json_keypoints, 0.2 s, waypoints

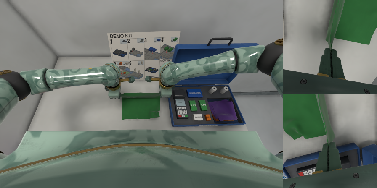R 386 -115 113, 10 0 -99, 99 2 10, 2. L 379 128 113, 10 1 -100, -100 -3 -10, 1. Base. Head 0 63. Camera 96 0 670, 45 0 -89, 0 -100 0
{"right": {"points": [373.4, -114.7, 232.6, 374.7, -115.2, 112.1, 396.5, -114.8, 114.3]}, "left": {"points": [367.1, 126.2, 232.7, 368.1, 127.5, 112.3, 389.2, 128.1, 114.3]}, "base": [0.0, 0.0, 0.000], "head": [-0.001, 1.100]}

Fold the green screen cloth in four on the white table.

{"right": {"points": [353.7, -115.7, 214.9, 364.3, -116.1, 95.0, 384.0, -115.8, 98.4]}, "left": {"points": [344.4, 124.3, 215.1, 354.3, 125.6, 95.1, 374.0, 126.1, 98.4]}, "base": [-0.1, 0.1, 0.001]}
